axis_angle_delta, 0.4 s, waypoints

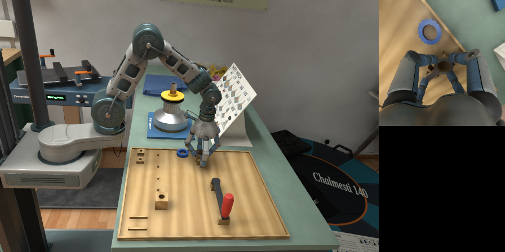R 572 79 886, -1 0 -100, 100 3 -1, 39, tips 0 -27 157, 34 0 157, 0 31 157, -65 0 158. Base. Camera 374 -851 1550, 13 86 -50, 99 -9 10

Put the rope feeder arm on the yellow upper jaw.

position: -0.2 0.3 3.5; rotation: 0.08 -0.06 -0.99 0.8; gripper: 2.4; thumb: 0.0 1.3 -0.5; index: -2.3 0.0 -0.9; middle: 0.0 -2.0 -0.9; ring: 2.4 0.0 -0.2
base: 0.0 0.0 0.0
